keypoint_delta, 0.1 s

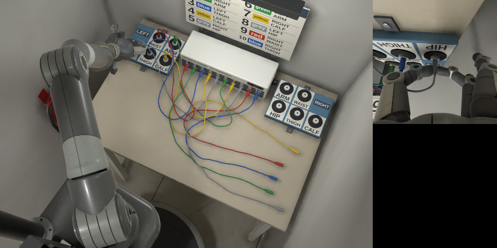R -254 1419 907, 31 70 64, -90 0 43, 4, tips 0 -15 156, 30 97 175, 0 13 159, -30 96 175. Base. Camera 1470, -3 93 36, 100 3 0

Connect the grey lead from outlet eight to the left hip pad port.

R498510498496502501504502497t500515492i500500500m500475484r500499501
